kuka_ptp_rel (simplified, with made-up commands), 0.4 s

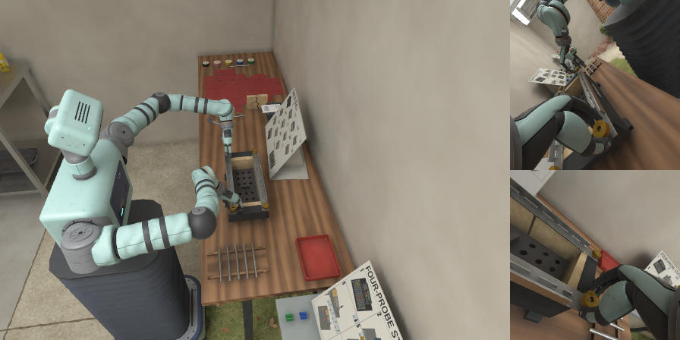R joints 93 14 -93 92 89 -106 154, 444 69 996, 1 0 -100, 95 -31 1, 25, tips 13 21 105, 20 58 106, 5 58 105. L joints 45 77 -50 75 151 -89 -62, 449 407 996, 0 0 -100, -7 100 0, 25, tips 13 -20 104, 20 -59 106, 5 -57 105. Torso joints 341. Base. Camera 428 -725 2026, 9 69 -72, 99 -13 0

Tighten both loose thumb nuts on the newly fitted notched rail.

R: PTP_REL {A1 -6.92, A2 12.87, A3 3.49, A4 9.10, A5 -22.00, A6 33.03, A7 -54.38}
R: GRIP(29.3)
R: SET_thumb({thumb_x 0.1, thumb_y -1.1, thumb_z 0.0})
R: SET_index({index_x -0.1, index_y 0.9, index_z -0.1})
R: SET_middle({middle_x 0.0, middle_y 0.5, middle_z -0.1})
L: PTP_REL {A1 -6.32, A2 12.97, A3 -3.79, A4 21.48, A5 -26.54, A6 43.79, A7 37.12}
L: GRIP(29.5)
L: SET_thumb({thumb_x 1.0, thumb_y 1.7, thumb_z 0.1})
L: SET_index({index_x -0.1, index_y -1.7, index_z 0.1})
L: SET_middle({middle_x 0.1, middle_y -2.8, middle_z 0.1})
